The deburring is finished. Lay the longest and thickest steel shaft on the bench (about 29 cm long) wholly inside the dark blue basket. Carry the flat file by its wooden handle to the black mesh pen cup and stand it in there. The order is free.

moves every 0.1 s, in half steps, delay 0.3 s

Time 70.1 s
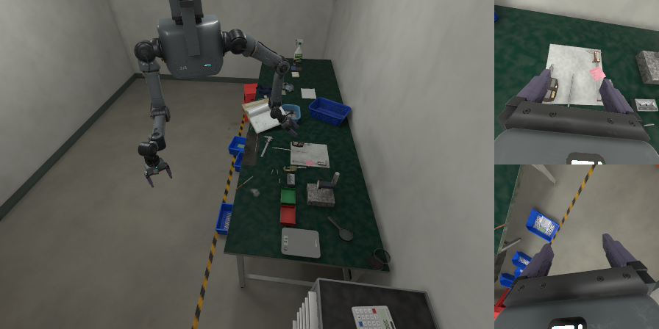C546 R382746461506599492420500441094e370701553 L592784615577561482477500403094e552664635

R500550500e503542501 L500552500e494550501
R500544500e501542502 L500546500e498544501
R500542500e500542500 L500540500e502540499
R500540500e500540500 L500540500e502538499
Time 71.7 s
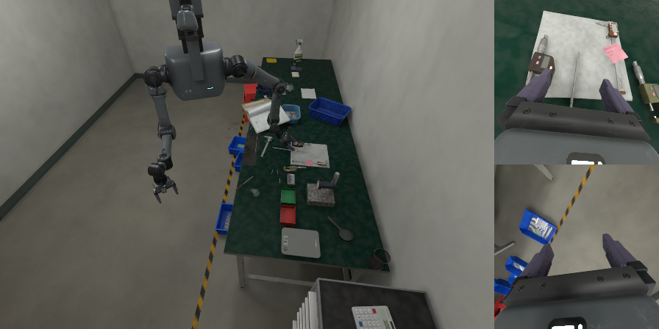C546 R382783461506599492420500441094e370736553 L592821615577562482477500403094e551701635

R500510500
R500502500
hold
hold
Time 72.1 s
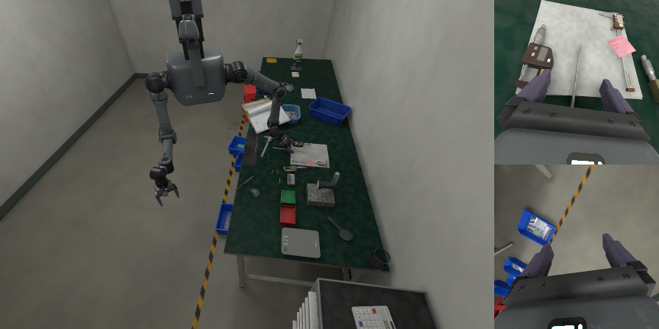C546 R382790461506599492420500441094e369745553 L592828615577561482477500403094e552708635

hold
L500502500500500500460
L502504499501502502460
L504508498501504502460
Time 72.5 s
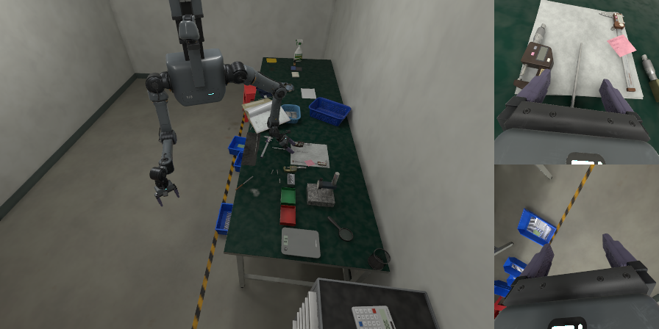C546 R382790461506599492420500441094e369745553 L592828615577561482477500403094e552709635

L504510500
L501512502500500500460
L500512500500500500460
L500512500500500500463
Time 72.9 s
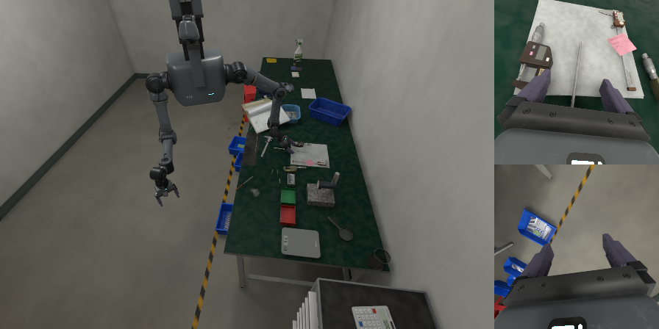C546 R382790461506599492420500441094e369745553 L592829615576562481475500403091e552709635

L500512500
L500500500
L497500504
hold
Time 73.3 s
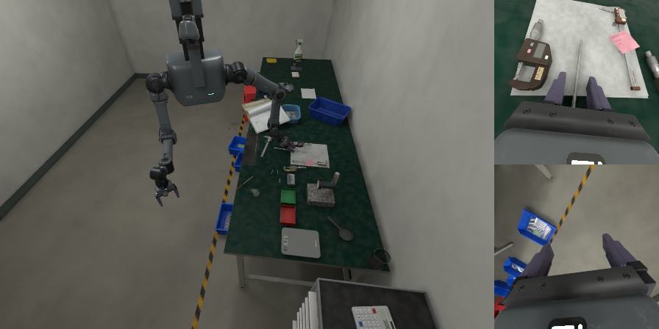C546 R382790461506599492420500441094e369745553 L593831615576562480475500403034e550711635

hold
hold
hold
L498500501500500500490
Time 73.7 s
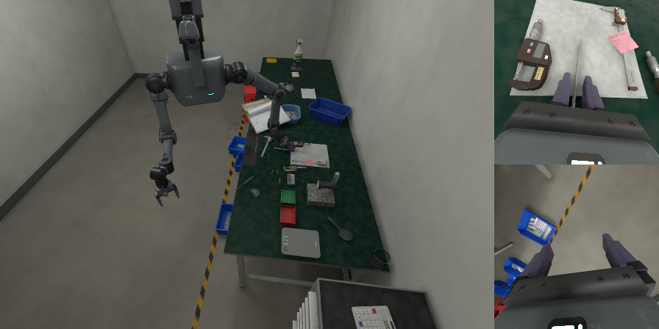C546 R382791461506599492420500441094e369745553 L593831615576562480475500403025e550711635

L498500501500500500490
L498502501500500500490
L500502500
hold
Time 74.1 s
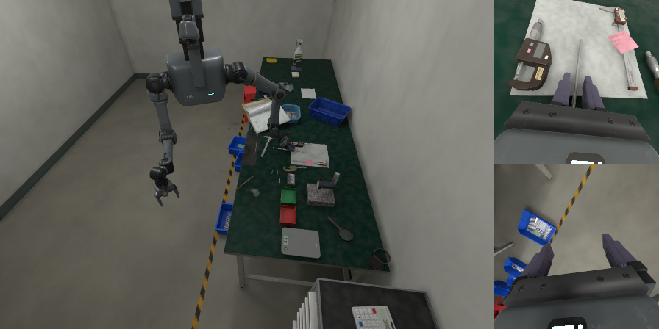C546 R382790461506599492420500441094e369745553 L593831615576562480475500403025e550711635

L500500500500500500492
L500500500500500500492
L500502500500500500495
hold
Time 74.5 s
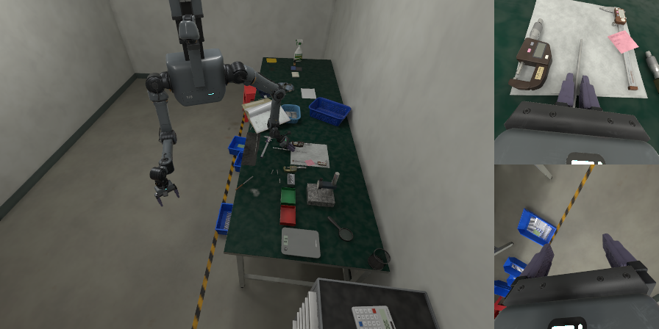C546 R382790461506599492420500441094e369745553 L593831615576562480475500403016e550711635

hold
hold
hold
hold
hold
